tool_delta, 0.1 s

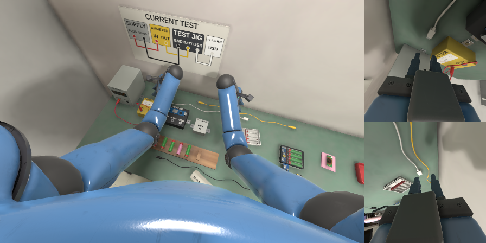R 308 694 465, 54 84 2, 36 -26 90, 29. L -157 699 571, -55 81 18, -7 17 -98, 29. Base. Camera 782, 0 88 47, 100 0 0

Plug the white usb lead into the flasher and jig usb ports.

R483495525505488487500 L515501507500492513500 B500500500
